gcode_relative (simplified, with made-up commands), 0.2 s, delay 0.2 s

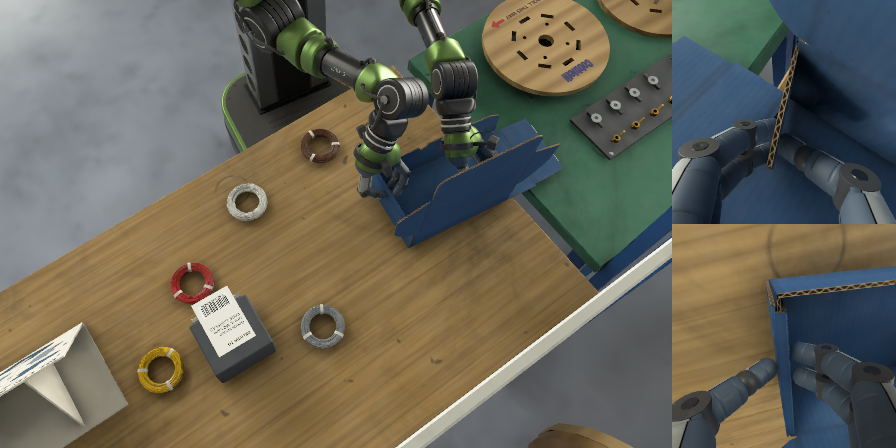R 645 -89 75, 24 14 -96, -3 99 13, 11, tips 0 -14 143, 12 14 145, -12 14 146. L 701 125 29, 54 35 -76, 51 -86 -3, 0, tips 0 1 142, 12 -11 145, -12 -13 146. Base. Camera 1121 -449 1217, -36 19 -91, 45 89 0

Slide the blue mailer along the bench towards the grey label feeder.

T1 G91 G1 X0.3 Y-4.7 Z-5.0 A0.0 B0.0 C0.0 S18.8
T1 M100 (thumb) 0.0 -1.3 0.9
T1 M100 (index) 0.0 1.3 0.0
T1 M100 (middle) 0.0 0.8 1.0
